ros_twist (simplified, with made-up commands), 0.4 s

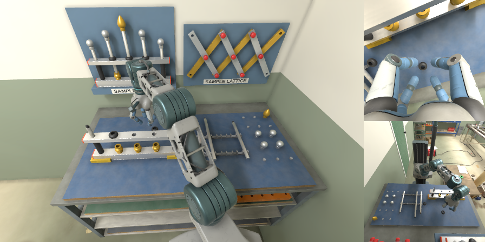R 631 290 141, 0 -1 -100, 90 43 -1, 48, tips 0 -33 157, 34 0 157, 0 33 157, -34 0 157. Base. Head -4 43. Camera 23 158 684, 73 -5 -68, -6 -100 0

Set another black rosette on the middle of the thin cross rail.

twist: {linear: {x: 0.080, y: -0.044, z: -0.114}, angular: {x: 0.01, y: 0.00, z: -0.11}}
gripper: {position: 0.048}
thumb: {thumb_x: 0.000, thumb_y: 0.000, thumb_z: 0.000}
index: {index_x: 0.000, index_y: 0.000, index_z: 0.000}
middle: {middle_x: 0.000, middle_y: 0.000, middle_z: 0.000}
ring: {ring_x: 0.000, ring_y: 0.000, ring_z: 0.000}
cmd_vel: {linear: {x: 0.000, y: 0.000}, angular: {z: 0.000}}
head: {pan: 0.00, tilt: 0.00}
